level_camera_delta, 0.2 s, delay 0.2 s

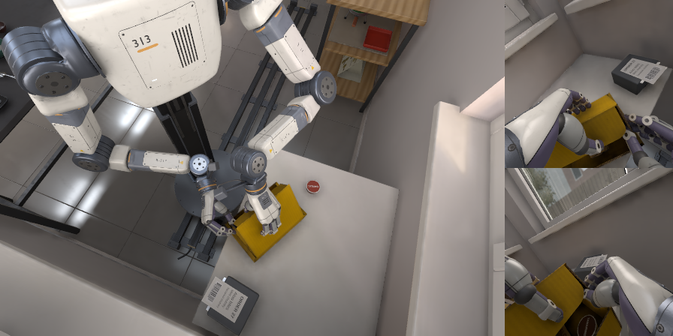R -57 801 151, 77 41 -49, -48 -15 -87, 0, tips 16 41 125, 21 56 125, 4 52 125, -13 48 122, -28 50 109. L 12 773 169, -18 98 -8, -64 -5 76, 68, tips 15 -5 125, 21 -87 126, 4 -88 125, -12 -88 122, -28 -90 109. Base. Camera 923, 0 91 41, 100 0 0

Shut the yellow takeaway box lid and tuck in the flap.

R500500500500500500500t496513495i499489496m500496498l500500500 L504505496505500505484t500493500i500503500m500503500r500501500l500506500 B500500500
